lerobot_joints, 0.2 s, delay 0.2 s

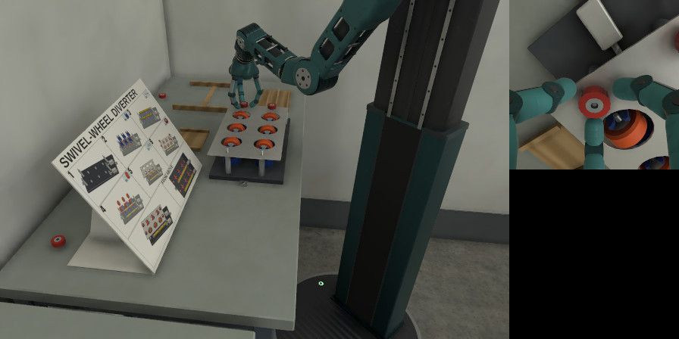R joints 89 26 80 -16 -69 -156, 58 -508 100, 0 -1 -100, 38 92 -1, 38, tips 0 -27 153, 23 14 153, -24 14 153. Torso joints 811. Base. Camera 805 467 632, -53 -65 -55, -78 63 1
{"j1.pos": 89.3, "j2.pos": 25.7, "j3.pos": 80.3, "j4.pos": -15.7, "j5.pos": -68.6, "j6.pos": -156.0, "grip.pos": 26, "thumb_x.pos": 0.0, "thumb_y.pos": -27.0, "thumb_z.pos": 152.6, "index_x.pos": 23.5, "index_y.pos": 13.5, "index_z.pos": 152.7, "middle_x.pos": -23.8, "middle_y.pos": 13.8, "middle_z.pos": 152.8, "t1.pos": 810.5, "forward.pos": 0.0, "left.pos": 0.0, "turn_left.pos": 0.0}

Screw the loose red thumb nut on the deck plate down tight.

{"j1.pos": 89.4, "j2.pos": 25.8, "j3.pos": 80.0, "j4.pos": -15.7, "j5.pos": -68.5, "j6.pos": -155.9, "grip.pos": 22, "thumb_x.pos": 0.0, "thumb_y.pos": -24.0, "thumb_z.pos": 152.6, "index_x.pos": 20.5, "index_y.pos": 11.5, "index_z.pos": 152.7, "middle_x.pos": -20.9, "middle_y.pos": 11.8, "middle_z.pos": 152.8, "t1.pos": 810.5, "forward.pos": 0.0, "left.pos": 0.0, "turn_left.pos": 0.0}
